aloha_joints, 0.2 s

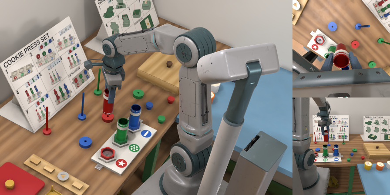R joints 14 8 7 118 -1 54 -60, 456 -50 205, 1 0 -100, 81 -59 1, 44. Torso joints 532. Base. Camera -344 1019 1367, 39 -65 -65, -78 -61 13
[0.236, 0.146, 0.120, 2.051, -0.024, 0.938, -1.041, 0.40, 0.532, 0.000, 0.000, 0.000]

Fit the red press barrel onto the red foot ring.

[0.174, 0.062, 0.199, 2.203, -0.013, 0.879, -1.178, 0.34, 0.532, 0.000, 0.000, 0.000]
